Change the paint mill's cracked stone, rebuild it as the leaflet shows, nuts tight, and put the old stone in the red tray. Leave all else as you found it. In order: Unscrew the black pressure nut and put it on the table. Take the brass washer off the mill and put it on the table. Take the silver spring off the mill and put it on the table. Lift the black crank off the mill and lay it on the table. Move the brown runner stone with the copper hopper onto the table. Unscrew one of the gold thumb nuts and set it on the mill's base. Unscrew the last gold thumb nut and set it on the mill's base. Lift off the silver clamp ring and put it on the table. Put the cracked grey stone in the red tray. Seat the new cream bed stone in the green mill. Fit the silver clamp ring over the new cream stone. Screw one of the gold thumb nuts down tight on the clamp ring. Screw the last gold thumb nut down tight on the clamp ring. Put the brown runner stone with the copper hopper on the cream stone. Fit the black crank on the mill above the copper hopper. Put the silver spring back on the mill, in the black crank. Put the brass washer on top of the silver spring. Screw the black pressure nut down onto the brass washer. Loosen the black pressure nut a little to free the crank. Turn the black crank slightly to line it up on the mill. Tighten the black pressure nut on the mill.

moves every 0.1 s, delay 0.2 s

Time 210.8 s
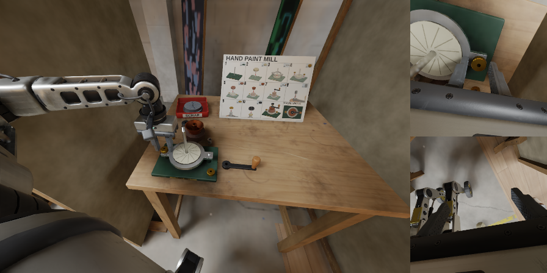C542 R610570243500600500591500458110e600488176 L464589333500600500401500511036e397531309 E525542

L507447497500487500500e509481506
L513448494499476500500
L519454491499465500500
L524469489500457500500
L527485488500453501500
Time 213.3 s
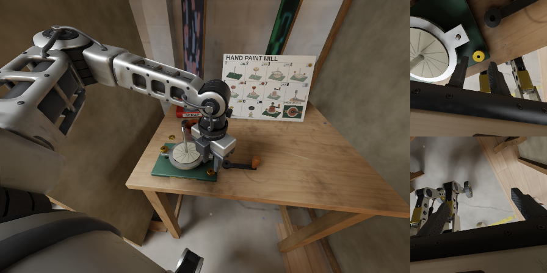C542 R610569243500600500591500458110e600488176 L504590315500600500571500429036e436520329 E525542

L500519500
L499513500
L500507500
L500504500
hold
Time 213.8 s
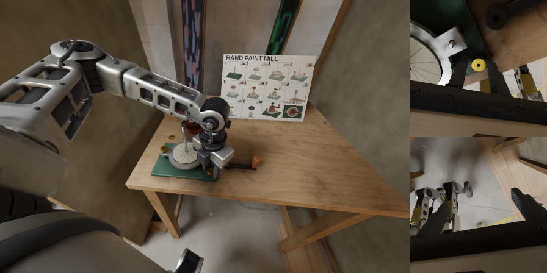C542 R610569243500600500591500458110e599488176 L504599315499600500571500429036e437524330 E525542

hold
L500500500500500500475
hold
hold
hold
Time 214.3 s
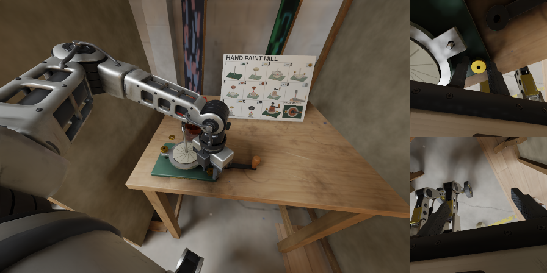C542 R610569243500600500591500458110e600488176 L504600315499600500571500429023e437525330 E525542

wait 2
L500494500
L500488500500498500500
L500482503500486500500
L499480507500472500500
L499482510500461500500e495488497
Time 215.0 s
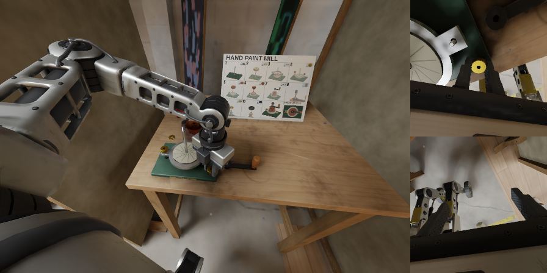C542 R610569243500600500591500458110e600488176 L504595315500600500577500436023e436523329 E525542

L499486511500454500500e496489497
L499489513500451500500e497491497
L499491513500450500500
L499492512500450500500
L499494512500450500500
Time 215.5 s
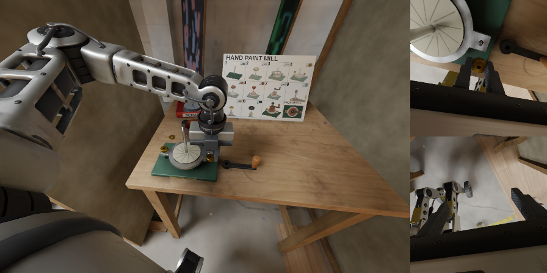C542 R610569243500600500591500458110e599488176 L504588322500600499599500515023e433518328 E525542

L499495512500451500500
L499497512500453501500
L499501509500463501500
L500503506500475500500e501497500
L500503503500487500500
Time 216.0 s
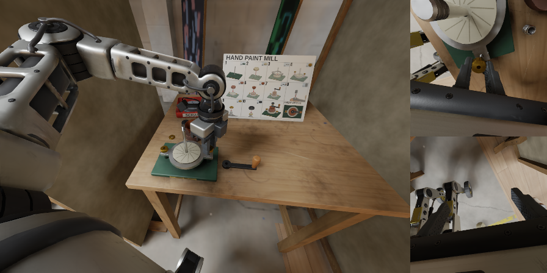C542 R610569243500600500591500458110e599488176 L503586328500600499553501585023e433517327 E525542

hold
hold
hold
hold
L500500499501500499500
L500501499501499499500
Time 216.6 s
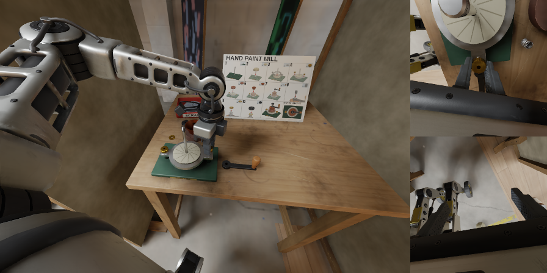C542 R610570243500600500591500458110e600488176 L503587329500600499543501590023e433516327 E525542

L500503500
L500505500
L500506500
L500506500
L500505500
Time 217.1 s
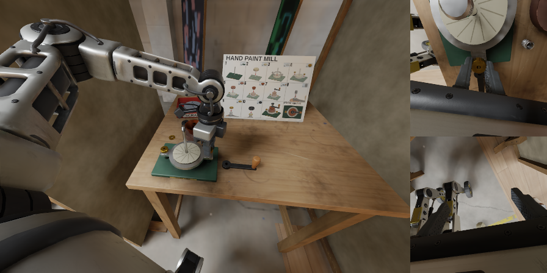C542 R610569243500600500591500458110e600488176 L503589328501600500542499591023e433517327 E525542

L500505500
L500505500
hold
hold
L500500500500525500500
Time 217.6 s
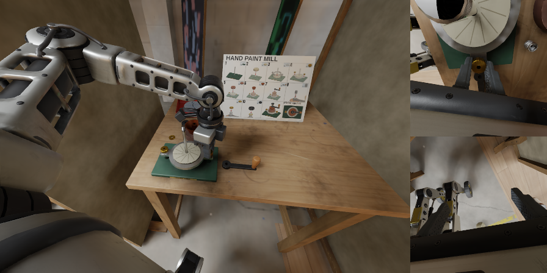C542 R610569243500600500591500458110e600488176 L503591328501600500542500591023e433518328 E525542

L500500500500550500500
L500500500501559500500
L500500500501559500500e500501500
L500500500500560500500
L500500500500560500500
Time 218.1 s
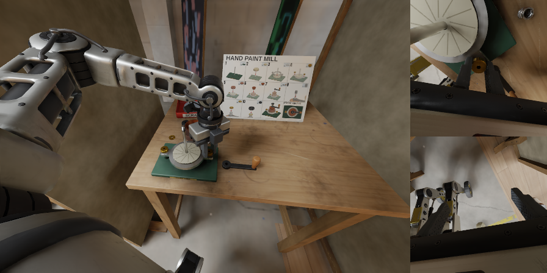C542 R610569243500600500591500458110e600488176 L503591328500600500595500532023e433520328 E525542

L500500500500559500500
L501500500500559500500e499500500
L501500499500560500500
L500500499500560500500
L500500499500560500500
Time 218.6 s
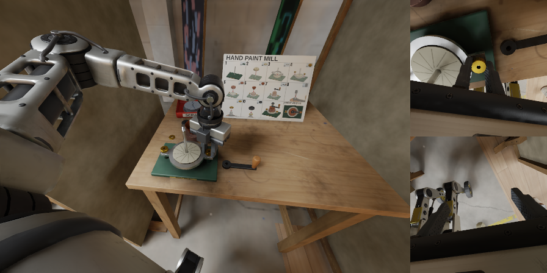C542 R610569243500600500591500458110e600488176 L503591328500600500570500428023e433521328 E525542

L500500499500560500500e500501500
L501500499500560500500
L501500499500560500500
L500500499500560500500
L500500499500560500500e499500500
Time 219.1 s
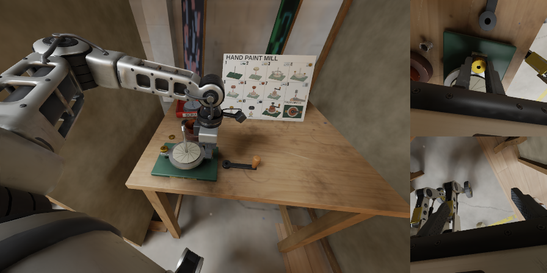C542 R610569243500600500591500458110e599488176 L503591328500600500465500406023e433522328 E525542

L500500499500560500500
L500500499500560500500
L500500499500559500500
L500500499500559500500e500500500
L500500499500560501500
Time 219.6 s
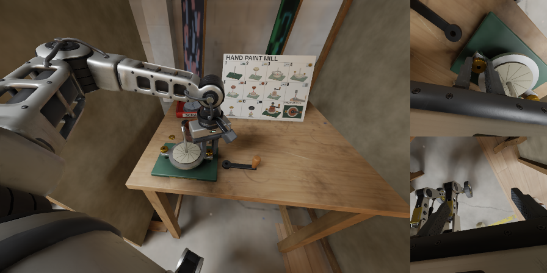C542 R610569243500600500591500458110e599488176 L503591329500600501400500491023e432524328 E525542

L500500499500560501500
L500500499500560500500
L500500499500557500500
L500500499500541501500e500498500
L500500500500522500500
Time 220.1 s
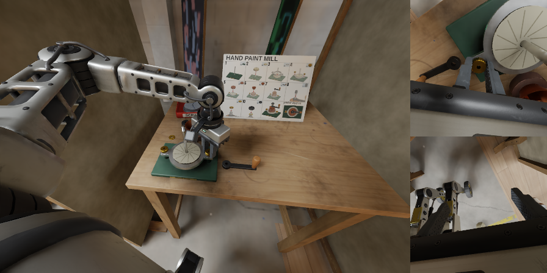C542 R610569243500600500591500458110e600488176 L503591329500600501447500585023e432526329 E525542

L500500500500509500500
hold
hold
L500500500500500500512
hold
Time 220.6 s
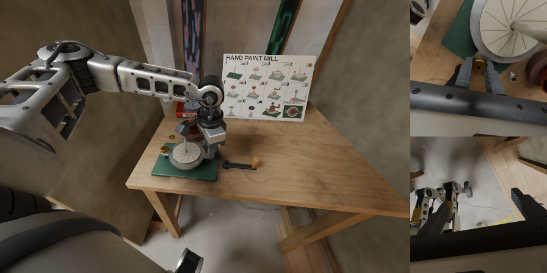C542 R610569243500600500591500458110e599488176 L503591329500600501466500594023e432525329 E525542

hold
hold
L500500500500496500500
L500500500500475500500
L500500500500453500500
L500500500500443500500
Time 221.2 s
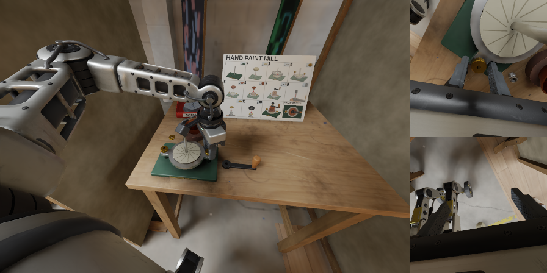C542 R610569243500600500591500458110e599488176 L503591329500600501459500591035e432525329 E525542

L500500500500441500500e502496500
L500500500500440500500
L500500500500440500500
L500501499499440500500
L500500500500440500500e501497500
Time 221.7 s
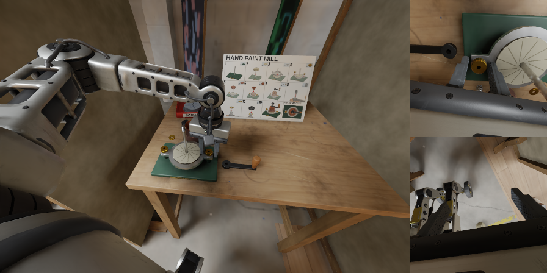C542 R610569243500600500591500458110e600488176 L503591329499600501400499507035e432524329 E525542

L500500500500441500500
L500500500500441500500
L500500500500440500500e498495499
L500500500500440500500
L500500499500440500500
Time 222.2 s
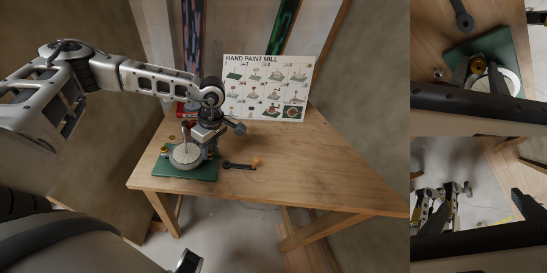C542 R610570243500600500591500458110e600488176 L503592328499600499450499413035e433523329 E525542

L500500500500440500500
L500500500500441500500
L500500500500441500500e499494499
L500500500500440500500
L500500500500440500500
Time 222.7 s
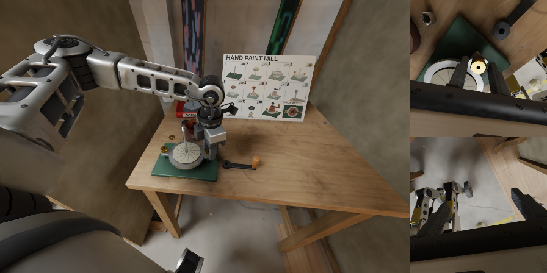C542 R610569243500600500591500458110e599488176 L503591328500600499556499417035e432521328 E525542

L500500500500441500500
L500500500500441501500
L500500500500440501500e502495500
L500500500500440500500
L500500500500440500500
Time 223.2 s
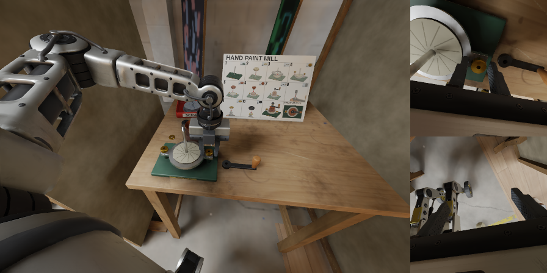C542 R610569243500600500591500458110e600488176 L503592328500600500599500515035e433520328 E525542

L500500500500444500500e502495499
L500500500500460500500
L500500500500477500476
L500500500500490500500
hold
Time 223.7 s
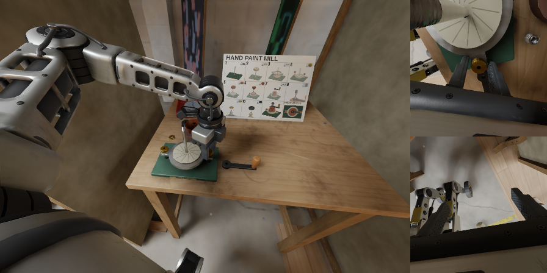C542 R610569243500600500591500458110e599488176 L503591328501600500547499588035e433518328 E525542

hold
L500500500500505500500
L500500500500525500500
L500500500500547500500
L500500500500558500500
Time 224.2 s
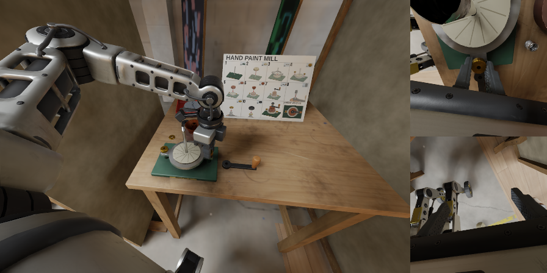C542 R610569243500600500591500458110e599488176 L503592328501600500549499587023e433519328 E525542

L500500500500559500500e500500500
L500500500500559500500
L500500500500560500500
L500500500500560500500
L500500500500560500500
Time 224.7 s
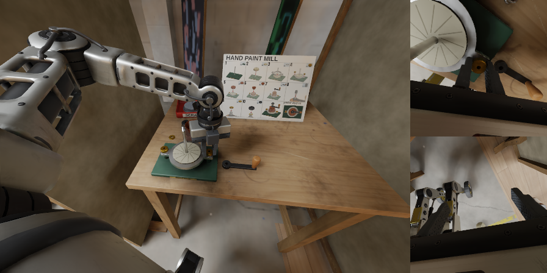C542 R610569243500600500591500458110e600488176 L503592328501600500600499499023e433521328 E525542

L501500500500560500500e501502501
L501500500500560500500
L501500500500560500500
L501500500500559500500e500501500
L501500500500559500500
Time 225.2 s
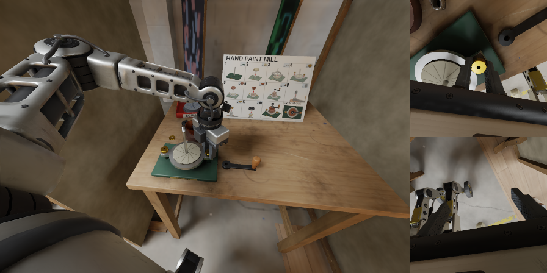C542 R610570243500600500591500458110e600488176 L503592328500600499541499409023e433523329 E525542

L501500499500560500500
L501500499500560500500
L501500499500560500500e499499500
L501500499500560500500
L501500499500560500500
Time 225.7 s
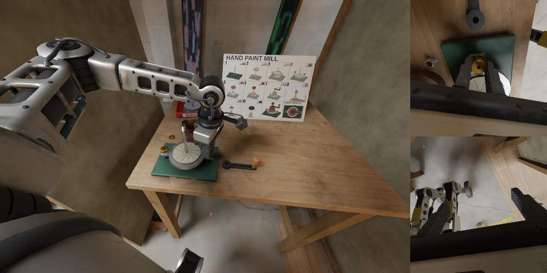C542 R610569243500600500591500458110e600488176 L503592328499600500436499423023e433523328 E525542

L501500499499560500500
L500500499499560500500e500500500
L500500499500560500500
L500500499500560500500
L500500499499560500500
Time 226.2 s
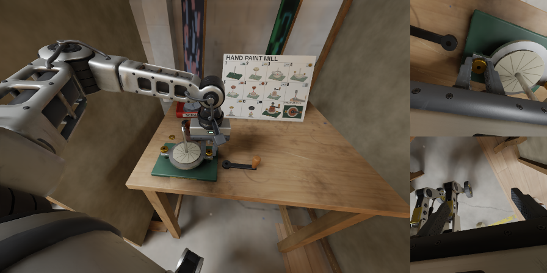C542 R610569243500600500591500458110e599488176 L503592329499600501403499524023e432524329 E525542

L500500499500556500500e501501500
L500500499500540500500
L500500499500523500500
L500500499500510500500
hold
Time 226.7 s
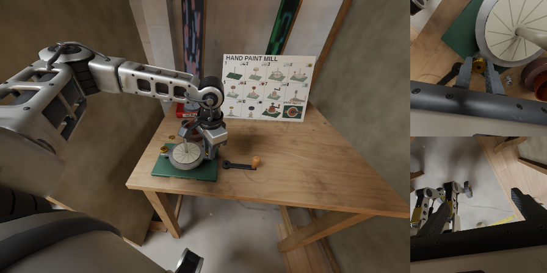C542 R610569243500600500591500458110e600488176 L503592328500600501461499592023e432525329 E525542

hold
L500500499500500500512
hold
hold
hold
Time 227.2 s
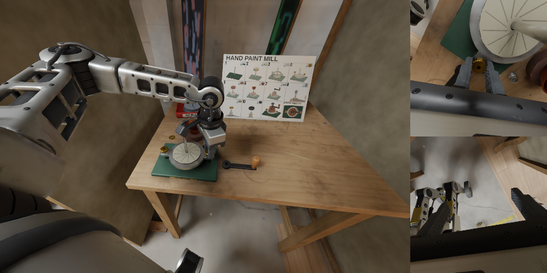C542 R610569243500600500591500458110e600488176 L503592328500600501466499594035e432526329 E525542

L500500501500496500500
L500500501500475500500
L500500500500452500500
L500500500500442500500e502497500
L500500500500441500500
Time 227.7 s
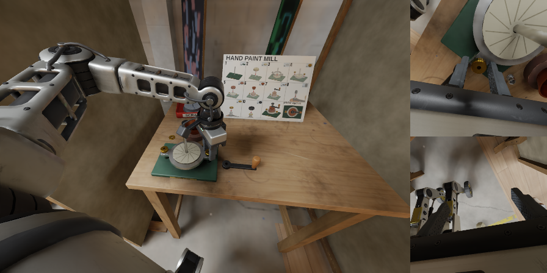C542 R610569243500600500591500458110e600488176 L503592328500600501443499582035e432526329 E525542

L500499500500440500500
L499500500500440500500e501498500
L499500500500440500500
L500500500500440499500e499495499
L500500500500441499500
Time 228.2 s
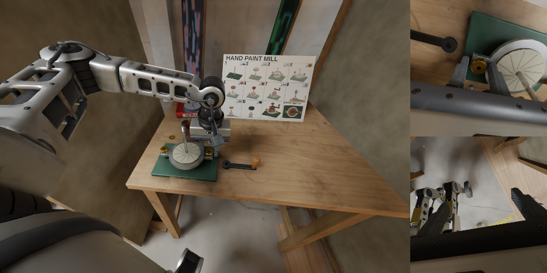C542 R610570243500600500591500458110e600488176 L503592328499600501401499485035e433525329 E525542

L500499500500441500500
L500500500500440500500
L500500500500440500500e502498500
L500500500500440500500
L500500500500440500500
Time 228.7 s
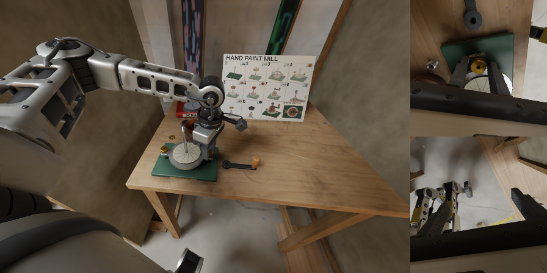C542 R610569243500600500591500458110e600488176 L503592328500600500471500404035e433523329 E525542

L500500500500441500500e499495499
L501500500500441500500
L501500499500440500500
L500500500500440500500
L500500500500441500500e500495499
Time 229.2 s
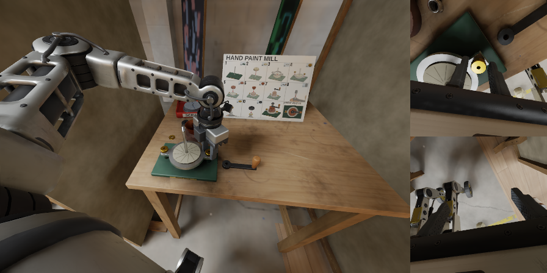C542 R610569243500600500591500458110e600488176 L503592328500600499574499432035e433521328 E525542

L500500500500441500500
L500500500500440500500
L500500500500440500500
L500500500500440500500
L500500500500444500500e502493499
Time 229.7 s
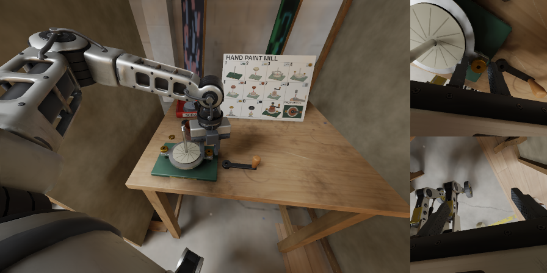C542 R610569243500600500591500458110e599488176 L503592328501600500593499537035e433520328 E525542

L500500500500460500500
L500500500500478500476
L500500500500490501500
hold
hold
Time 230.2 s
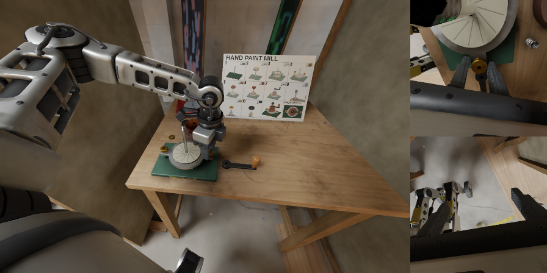C542 R610569243500600500591500458110e599488176 L503592328501600501543499590023e433518328 E525542

L500500500500505500500
L500500500500525500500
L500500500500547500500
L500500500500558500500
L500500500500560500500
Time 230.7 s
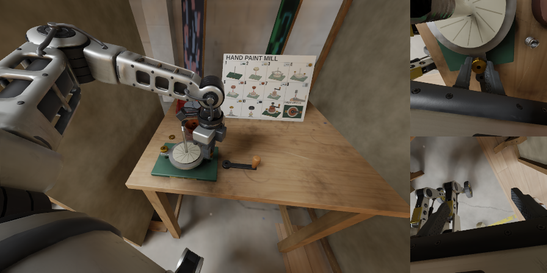C542 R610569243500600500591500458110e599488176 L503592328500600501564499577023e433519328 E525542

L500500500500559500500e499501500
L500500500500559500500
L500500500500560500500
L500500500500560500500
L501500500500560500500e502502501
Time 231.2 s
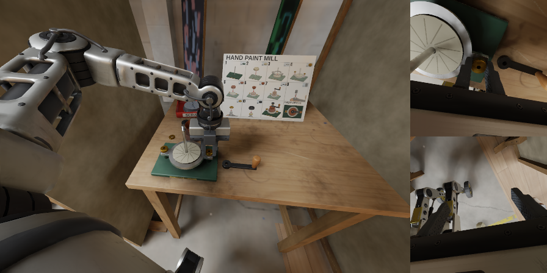C542 R610569243500600500591500458110e599488176 L503592328501600500597499476023e432521328 E525542

L501500500500560500500
L501500500500560500500
L501500500500560500500
L501500500500559500500e500499500
L501500499500559500500
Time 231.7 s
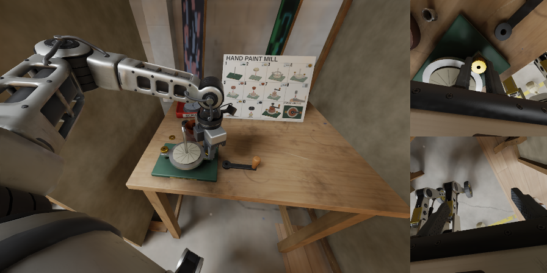C542 R610570243500600500591500458110e600488176 L503592328500600499520500402023e432524328 E525542

L501500499500560500500
L501500499500560500500
L501500499500560500500
L501500499500560500500e500499500
L501500499500560500500
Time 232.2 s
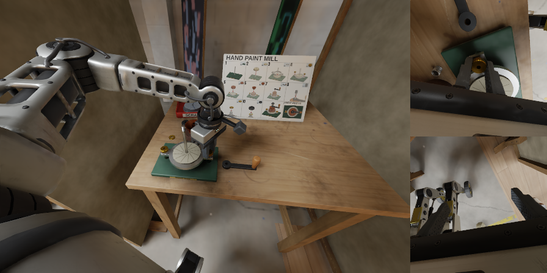C542 R610569243500600500591500458110e600488176 L503592329499600500421500439023e432524329 E525542

L501500499500560500500
L500500499500560500500
L500500499500560500500e500500500
L500500499500560500500
L500500499500556500500
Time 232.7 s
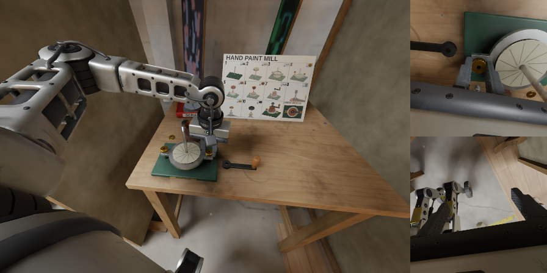C542 R610569243500600500591500458110e599488176 L503592329500600501411500545023e432525329 E525542

L500500499500540500500
L500500499500523500500
L500500499500510500500
hold
hold
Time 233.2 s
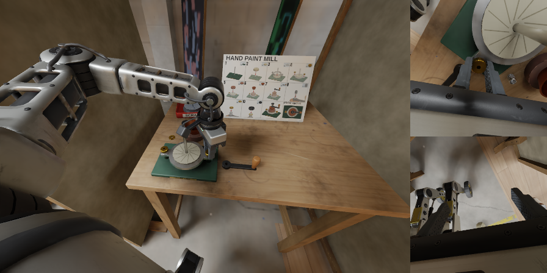C542 R610569243500600500591500458110e600488176 L503592328500600500465500594023e432526329 E525542

L499500499500500500512
hold
hold
hold
L500500501500495500500
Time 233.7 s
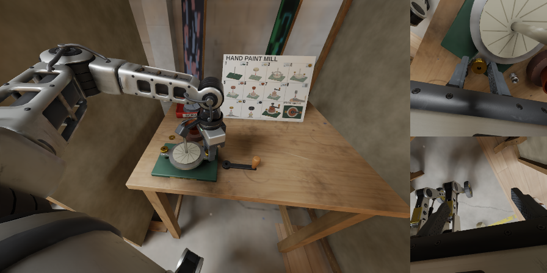C542 R610569243500600500591500458110e600488176 L503592328500600500466500594035e432526329 E525542

L500500500500475500500
L500500500500453500500e503497500
L500500500500442500500
L501499500500440500500
L500500500500440500500e502497500
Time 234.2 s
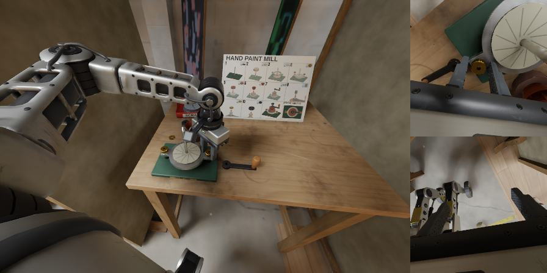C542 R610569243500600500591500458110e600488176 L503592328500600501420500559035e432525329 E525542

L500500500500441500500
L500500500500441500500
L500500500500440500500e501498500
L500500500500440500500
L500500500500440500500
